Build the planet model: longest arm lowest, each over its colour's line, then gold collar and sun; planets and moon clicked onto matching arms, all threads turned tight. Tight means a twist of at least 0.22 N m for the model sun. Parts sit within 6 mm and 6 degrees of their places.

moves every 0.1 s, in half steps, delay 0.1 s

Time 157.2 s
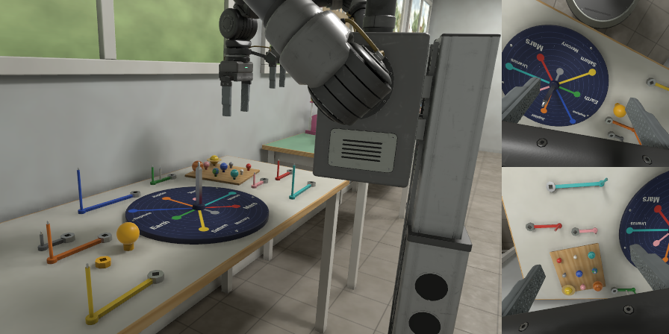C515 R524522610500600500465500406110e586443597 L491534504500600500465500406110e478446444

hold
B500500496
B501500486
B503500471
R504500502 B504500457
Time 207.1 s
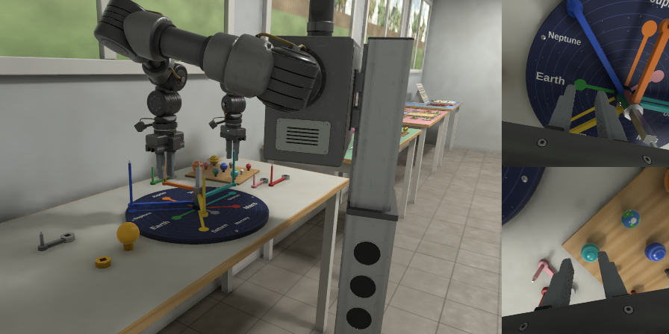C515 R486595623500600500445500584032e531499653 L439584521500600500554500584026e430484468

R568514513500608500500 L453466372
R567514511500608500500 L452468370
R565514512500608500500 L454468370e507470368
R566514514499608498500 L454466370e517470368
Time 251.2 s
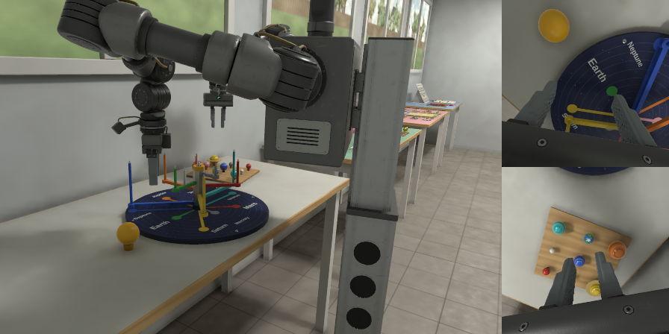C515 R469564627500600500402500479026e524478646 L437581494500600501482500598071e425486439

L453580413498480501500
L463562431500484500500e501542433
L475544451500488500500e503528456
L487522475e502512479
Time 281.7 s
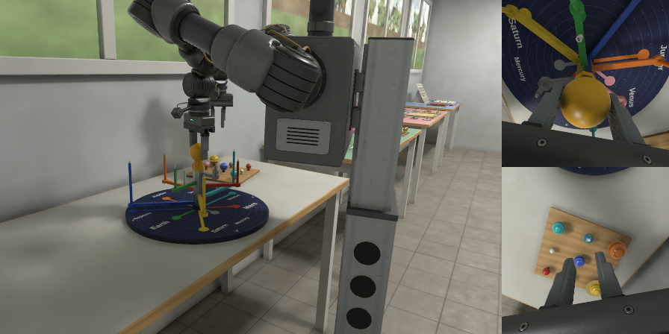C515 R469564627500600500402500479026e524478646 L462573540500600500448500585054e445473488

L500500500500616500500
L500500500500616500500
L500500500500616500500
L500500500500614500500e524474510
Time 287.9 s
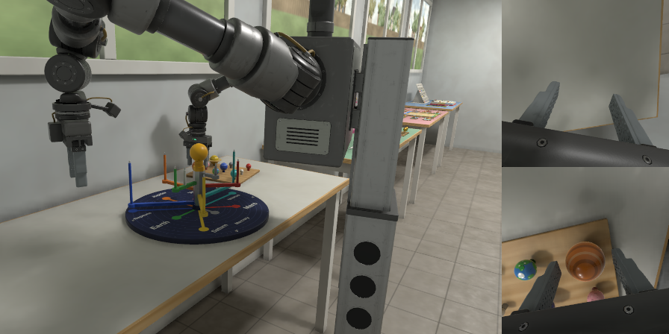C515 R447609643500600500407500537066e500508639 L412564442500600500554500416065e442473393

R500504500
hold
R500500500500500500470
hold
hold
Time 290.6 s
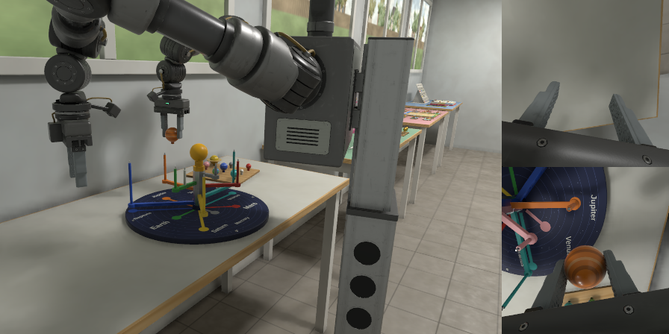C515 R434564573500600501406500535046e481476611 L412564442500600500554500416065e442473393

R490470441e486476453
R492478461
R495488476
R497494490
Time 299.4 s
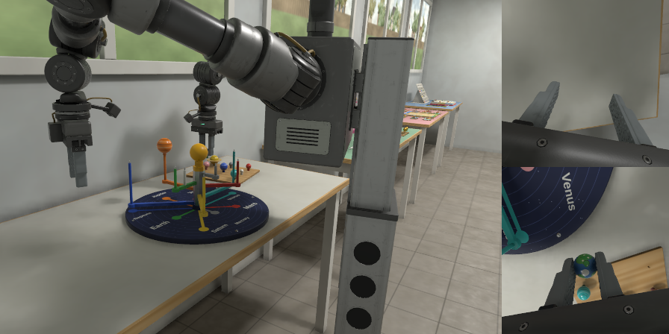C515 R461584598500600500414500551026e500491637 L412564442500600500554500416065e442473393

R478436373498514501500e435430412
R480436375499516498500e441440410
R480436375497516500500
R481440376500516500500
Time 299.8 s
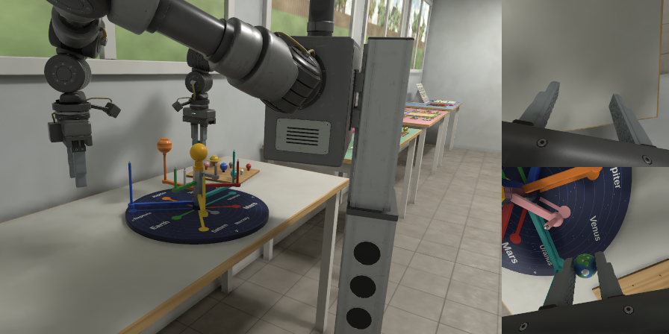C515 R457571573500600500420500560026e487479620 L412564442500600500554500416065e441473393

R480442375500514500500
R478456369500516500500
R478476366498516501500e461466380
R480498375498516501500e467476381
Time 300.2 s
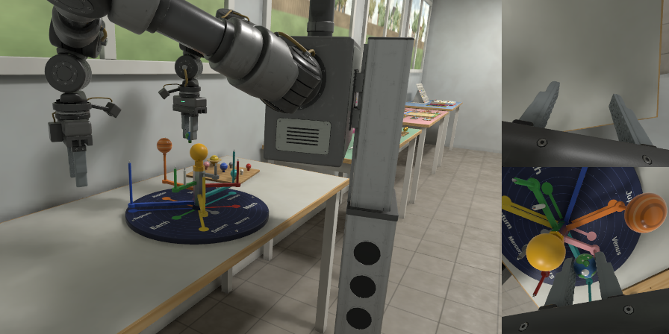C515 R453560548500600501427500568026e478471600 L412564442500600500554500416065e442473393

R481512391500512500500e470496396
R485518410498510501500e472516416
R489516429498508501500
R492512451498506501500
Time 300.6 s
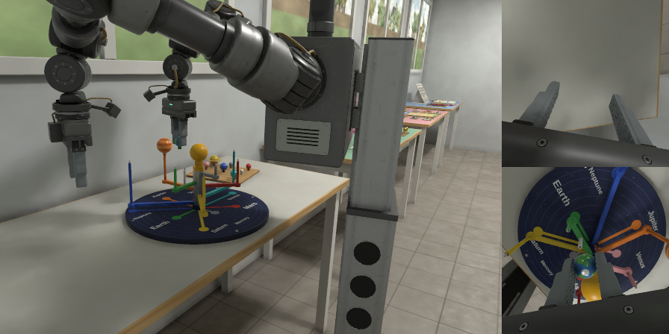C515 R449561525500600501433500574026e471470578 L412564442500600500554500416065e442473393

R495506469500504500500
R498502487
R499500496
hold
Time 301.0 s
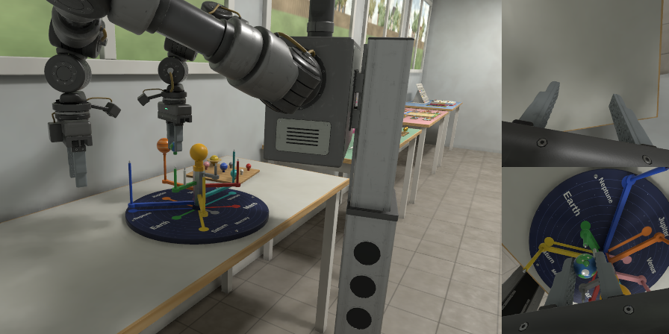C515 R448563518500600500436500577026e469471571 L412564442500600500554500416065e442473393

hold
hold
R500516500
R500534500
R498542501
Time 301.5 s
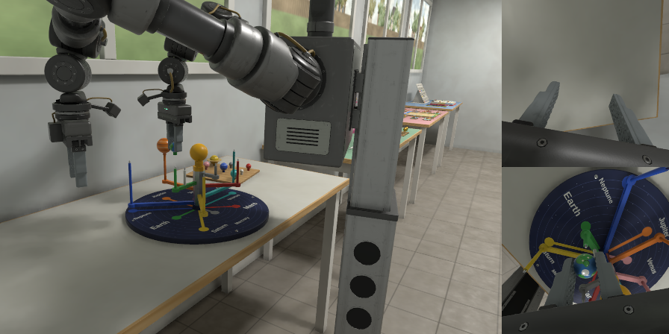C515 R448564518500600500436500577026e469472571 L412564442500600500554500416065e442473393

R498536501
R500526500
R502520499
hold
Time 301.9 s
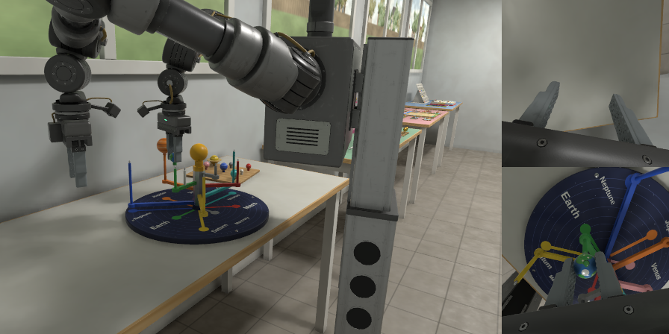C515 R448571518500600500436500577026e467477571 L412564442500600500554500416065e442473393

hold
hold
R500506500
R500512500
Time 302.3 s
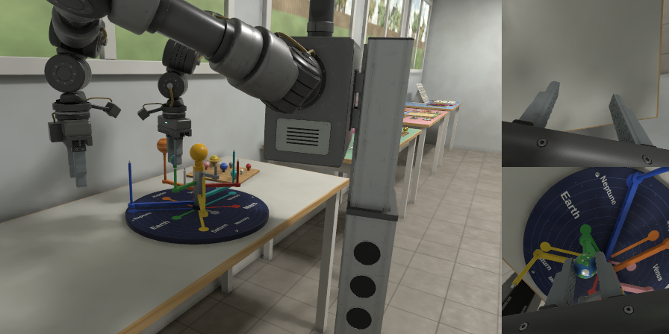C515 R448572518500600500436500577026e467478571 L412564442500600500554500416065e442473393

R500518500
R500518500
R501524502
R501528502
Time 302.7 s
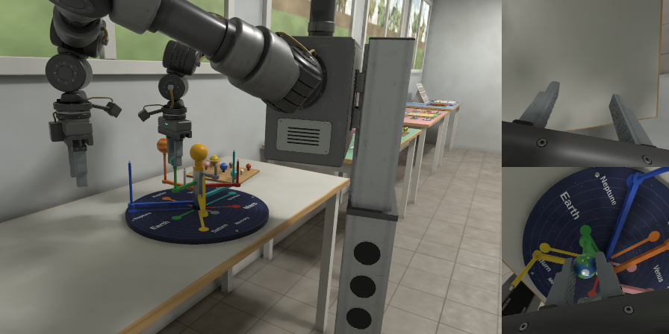C515 R448573518499600500436499577026e466479571 L413564442500600500554500416065e442473393

R500528500
hold
hold
R500526500499500498500
hold
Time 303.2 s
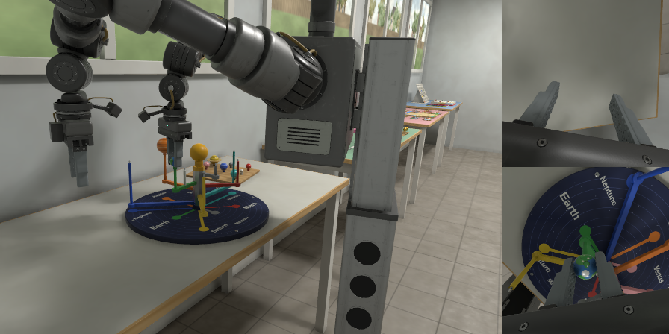C515 R448574518499600500436499577026e466480571 L413564442500600500554500416065e442473393

hold
R501510502
R501496502500500497511
R500494500
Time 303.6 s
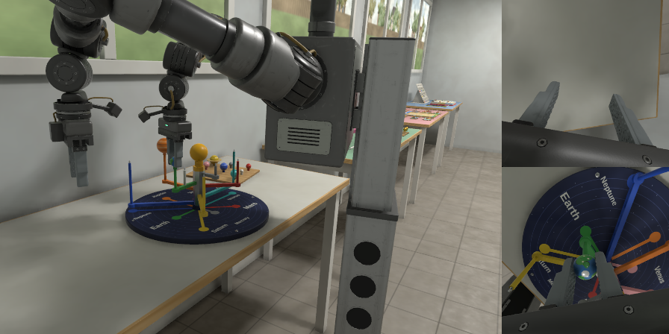C515 R448574518499600500436500577026e466480571 L413564442500600500554500416065e442473393

hold
R503496500
R504494502
R501478504
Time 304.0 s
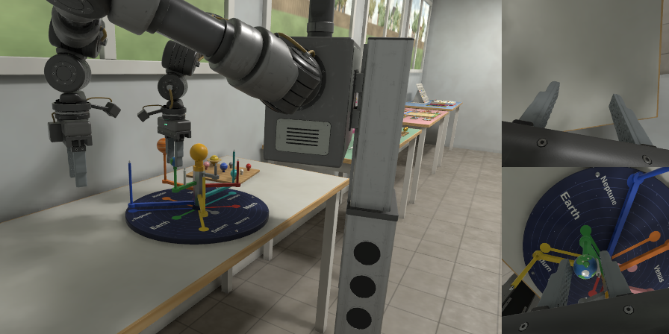C515 R448573518500600500436500577037e466479571 L412564442500600500554500416065e442473393

R500456514
R502442545
R505442580500502500507
R506456611500504500500e538460598
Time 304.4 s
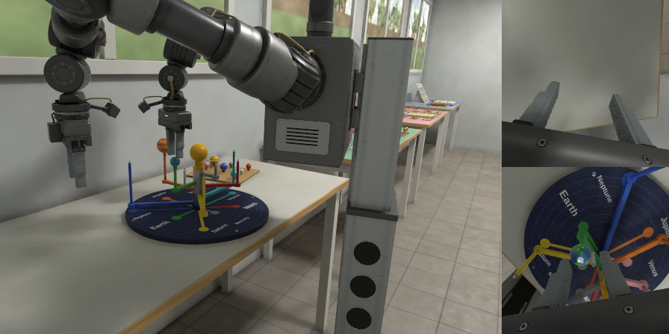C515 R448566521500600500436500577037e469474575 L412564442500600500554500416065e442473393

R506472629500504500500
R505496634500504500500
R505514631500504500500
R506532629
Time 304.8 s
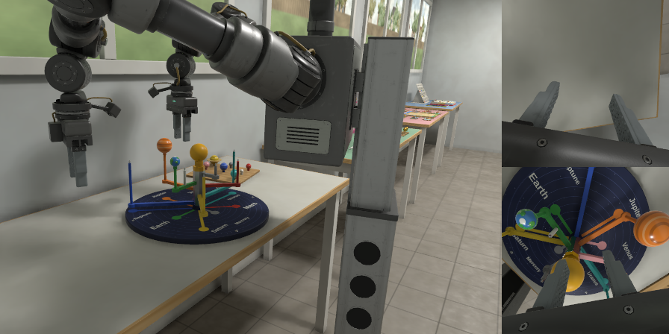C515 R449560545500600500438500578044e477469596 L412564442500600500554500416065e441473393

R507540627500504500500
R508548629502504499500e544530586
R507546627502504499500e547528577
R506548629e548534574
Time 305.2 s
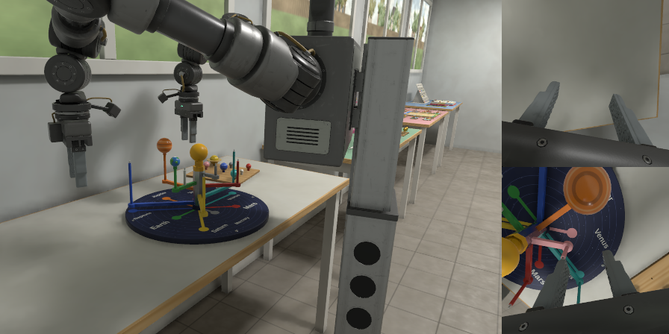C515 R450567570500600499440500580044e485474615 L412564442500600500554500416065e442473393

R505546624500504500500e550536570
R504548627e552532566
R506546629501504502500
R507546627501504502500
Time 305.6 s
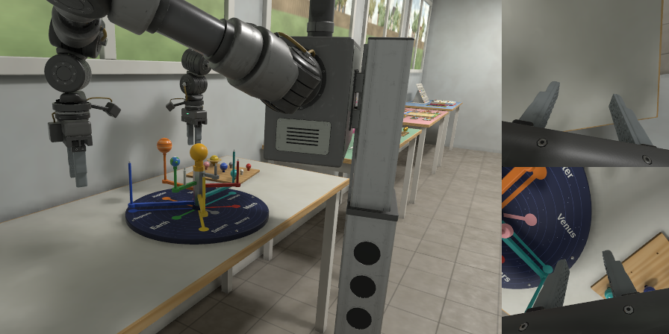C515 R451577596500600499442501581044e495481629 L412564442500600500554500416065e442473393

R506546626e544546548
R506546626500504500500e540550543
R507548627e536552536
R504548627501504502500e527552527
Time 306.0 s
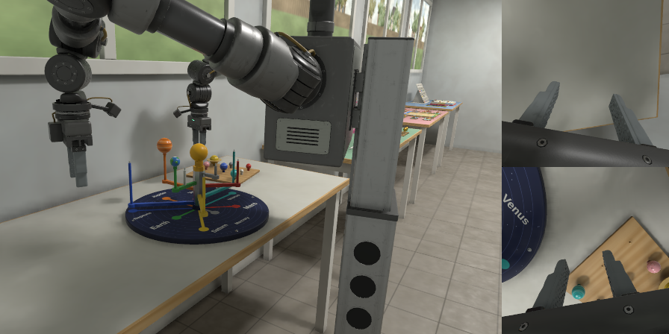C515 R452586621500600499444501583044e504489639 L412564442500600500554500416065e442473393

R505548624501504502500e518546519
R504544623e512550514
R503542615501504502500e501550504
R503532591e497536502
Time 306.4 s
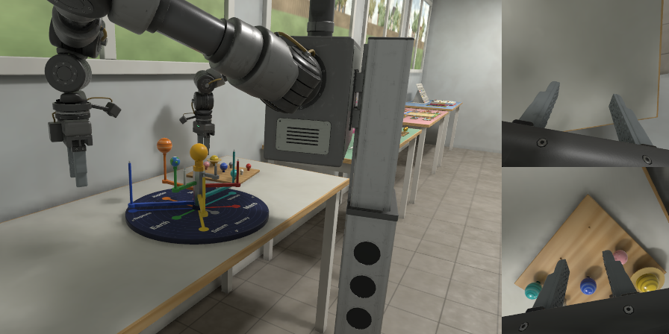C515 R453596646500600499446501584044e508499644 L412564442500600500554500416065e442473393

R502522565e493524497
R499510530
R500506510502500499500
hold
